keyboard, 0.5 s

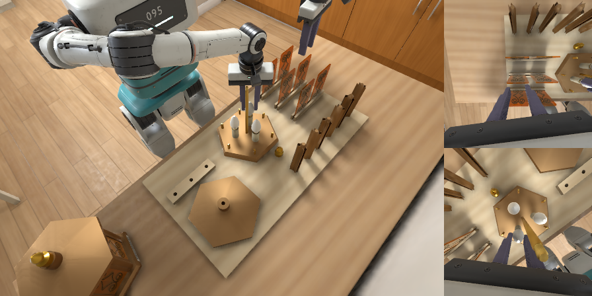R 40 654 561, 0 100 0, -100 0 6, 31. L 243 569 736, 0 100 0, -62 0 -79, 40. Base. Camera 781, -7 85 52, 100 8 0

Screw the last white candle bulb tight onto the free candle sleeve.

R> d2 s1 e32 x4
